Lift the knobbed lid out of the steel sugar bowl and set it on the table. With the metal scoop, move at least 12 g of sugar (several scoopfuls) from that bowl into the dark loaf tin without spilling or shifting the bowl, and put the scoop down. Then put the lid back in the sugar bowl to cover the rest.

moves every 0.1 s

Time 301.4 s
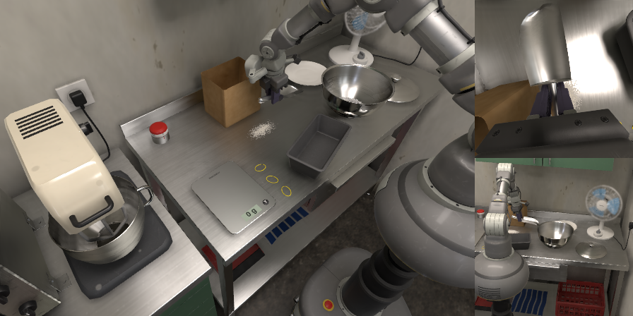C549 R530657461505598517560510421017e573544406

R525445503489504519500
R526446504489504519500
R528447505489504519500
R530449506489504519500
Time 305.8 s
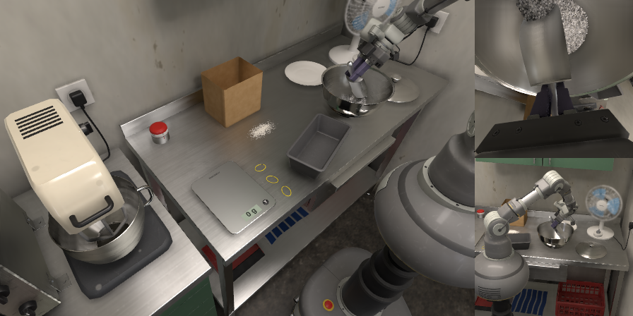C549 R599648477447584489536511407017e648543423

R487509492511500480500
R486505491511500480500
R483495485510498481500
R479487476509496483500
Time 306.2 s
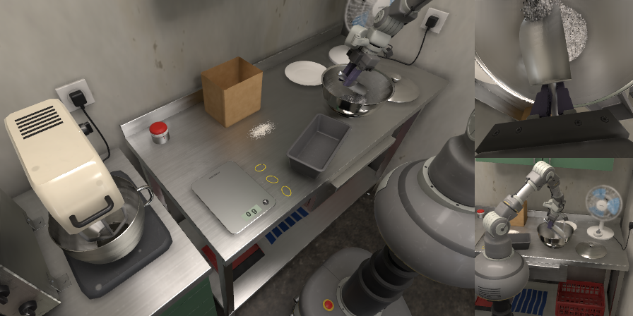C549 R594651474469595502540514409017e632533419

R476481463507493488500
R474479452505491492500
R474479445503489495500
R473479444503489496500
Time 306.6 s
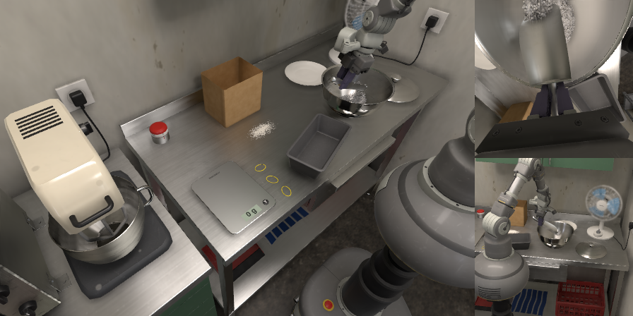C549 R585643458480598507550517415017e620520406

R473479444502489496500
R473479443502489496500
R474480443502488497500
R474483442502488497500
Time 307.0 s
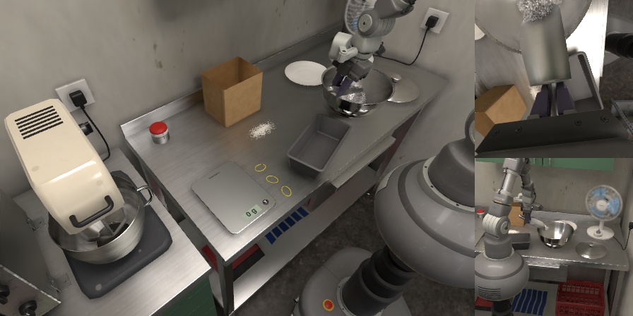C549 R575636437484598509563517424017e614510390

R474490441501488497500
R473496440500487498500
R472503440499487499500
R473506440499487500500
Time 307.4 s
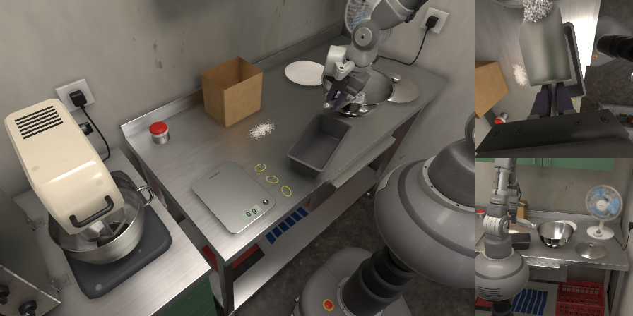C549 R565634415485599508575517436017e609506378

R473509440499488500500
R473509440499488500500
R474509440499488500500
R476507443497488501500
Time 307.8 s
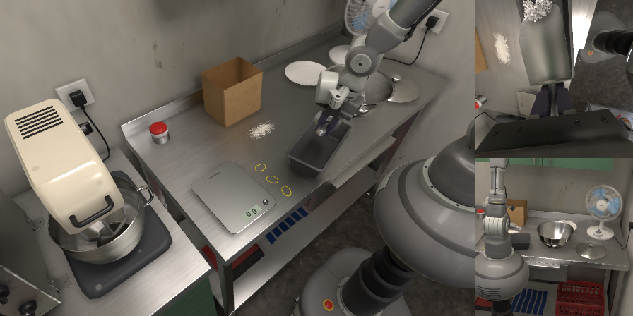C549 R556637393484599505584516448017e603506372

R480500454492489504500
R486492468486491506500
R492487486481494508500e529505539
R496486498478497509500e534509547
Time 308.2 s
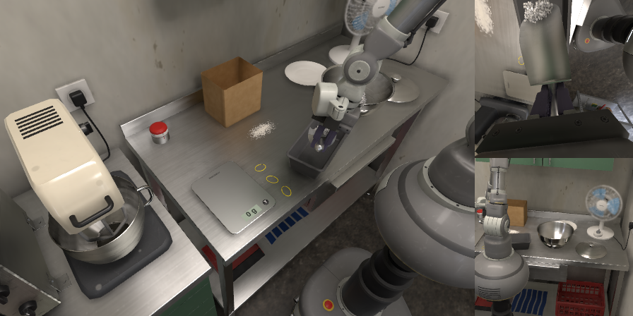C549 R551636379479597490589515456017e606506376

R499488506477499509500e536515553
R500490510478500509500
R502491514478500509500
R503492516478500510500
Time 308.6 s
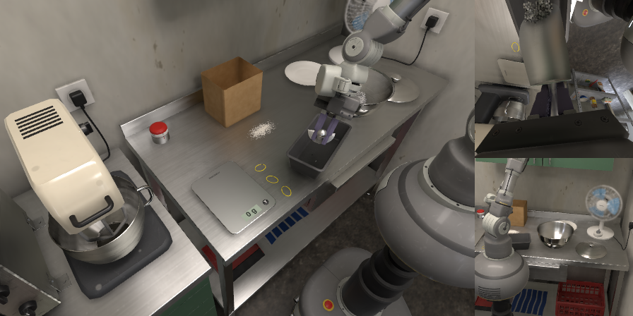C549 R551632382470588463588511453017e618512395

R505493518478500509500
R507494520479500509500
R508496522479500508500
R508497523479501508500
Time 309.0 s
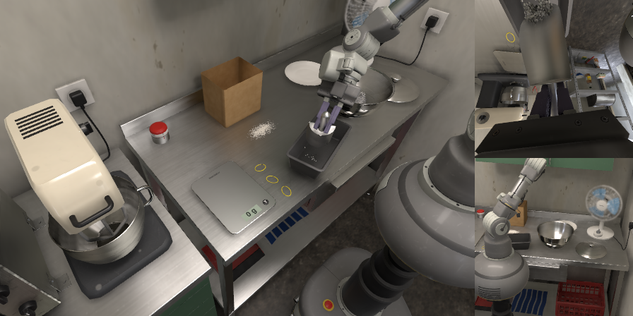C549 R553630389461571441587507451017e631525412

R509499524479501508500
R509500524479500508500
R510502525479500508500
R510504526479500508500
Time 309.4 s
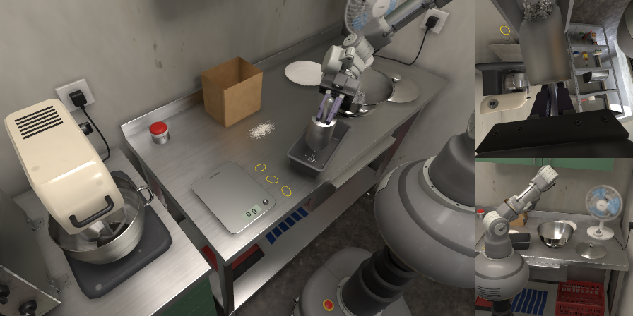C549 R556630398455548425586502449017e639542425

R510506526479500508500
R510507525480500508500
R509509525480500508500
R509510523481500507500
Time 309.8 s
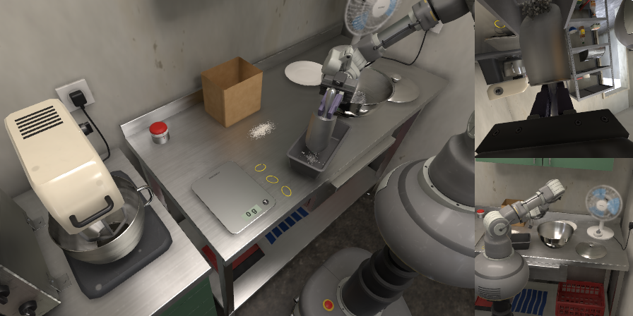C549 R560632408451521415586497449017e644561433

R506508515487500505500
hold
hold
R499500498500500500500
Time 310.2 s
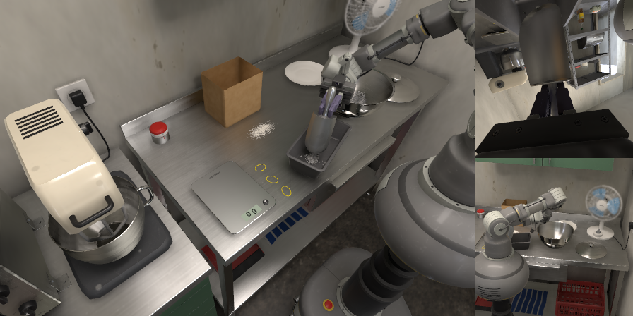C549 R561634412451509414586495450017e645570436

hold
R500500500
hold
hold
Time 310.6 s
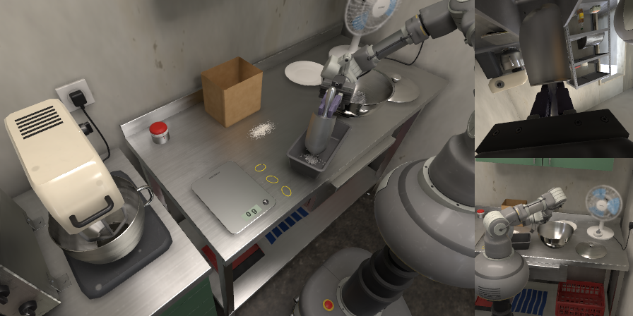C549 R561635412451509414586495450017e645570436

hold
hold
hold
R505487503505503497500
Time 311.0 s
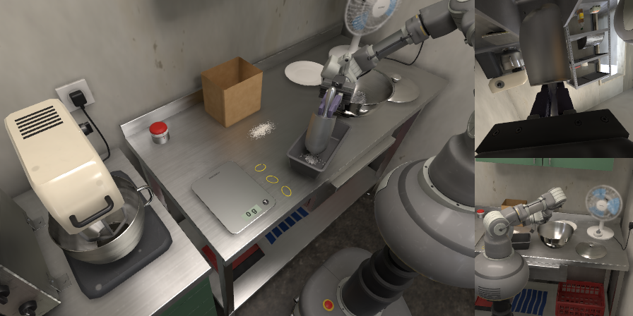C549 R561635412451509414586495450017e645570436

R510474507511507495500
R514463510515509493500e517434471
R516462512516510492500
R517464518515511492500
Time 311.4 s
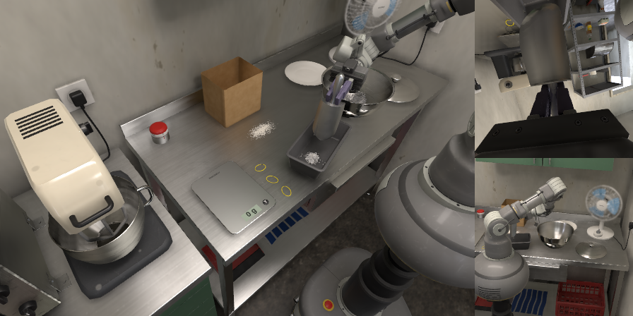C549 R565624416443527422580497441017e650550427

R520466524514512492500
R525471533510512494500
R529477541506512497500
R532482549502512499500
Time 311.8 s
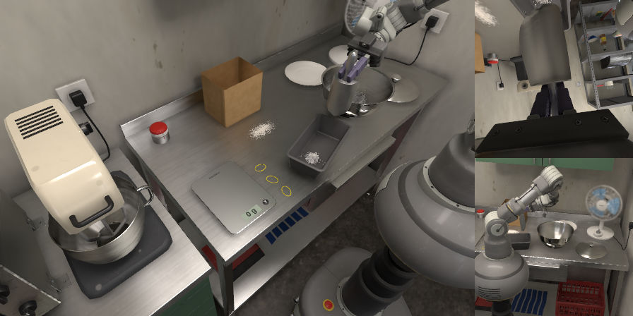C549 R574613427435543437570501429017e655535415

R534486552501513500500
R534493552501514500500
R531503550501515499500
R525522543502515497500
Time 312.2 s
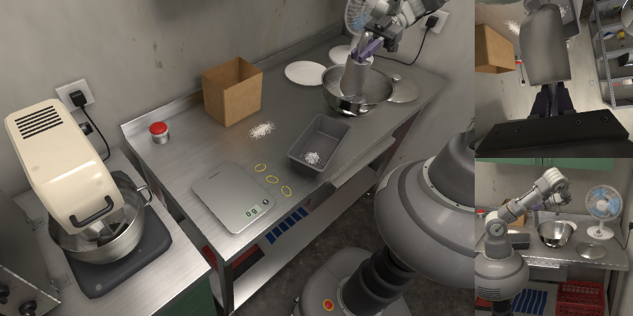C549 R586610446426544450557501418017e661536413

R518540534503514496500
R511553525504514495500
R508559521504513494500
R506557518504512494500
